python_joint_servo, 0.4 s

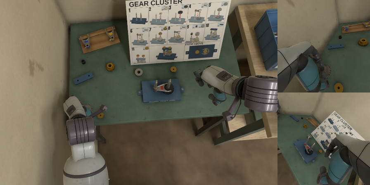R joints 82 58 -87 127 47 -66 59, 576 -148 1060, -1 0 -100, 96 29 -1, 20, tips 25 30 134, 26 86 135, 8 54 93. L joints 19 19 -4 107 4 -83 46, 672 312 902, 11 -18 -98, -83 -56 0, 9, tips 25 -37 133, 27 -77 136, 9 -56 79. Torso joints 569. Camera 369 153 1849, 32 -8 -95, -26 -97 -1
right.servo_j([1.437, 1.012, -1.518, 2.208, 0.829, -1.154, 1.037])
right.gripper.move(0.020)
right.move_thumb(0.025, 0.030, 0.134)
right.move_index(0.026, 0.086, 0.135)
right.move_middle(0.008, 0.054, 0.093)
left.servo_j([0.331, 0.332, -0.075, 1.871, 0.074, -1.441, 0.794])
left.gripper.move(0.009)
left.move_thumb(0.025, -0.037, 0.133)
left.move_index(0.027, -0.077, 0.136)
left.move_middle(0.009, -0.056, 0.079)
torso.move(0.569)

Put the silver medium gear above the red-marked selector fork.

right.servo_j([1.436, 1.011, -1.518, 2.208, 0.828, -1.154, 1.038])
right.gripper.move(0.021)
right.move_middle(0.009, 0.054, 0.093)
left.servo_j([0.399, 0.343, -0.160, 1.919, 0.255, -1.473, 0.606])
left.gripper.move(0.000)
left.move_thumb(0.026, -0.051, 0.127)
left.move_index(0.029, -0.063, 0.128)
left.move_middle(0.009, -0.056, 0.078)
